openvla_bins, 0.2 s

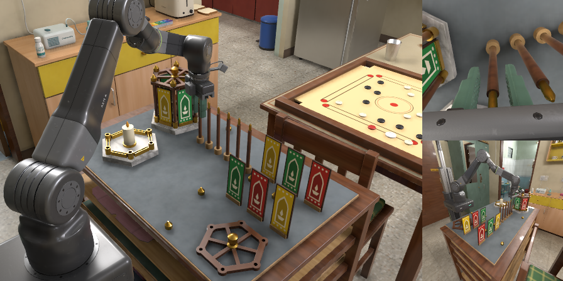R -39 -98 1408, -1 83 55, 54 47 -70, 30. Base. Camera 830, 0 -83 -55

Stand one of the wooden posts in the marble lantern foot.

128 129 129 128 128 128 1 128 128 128
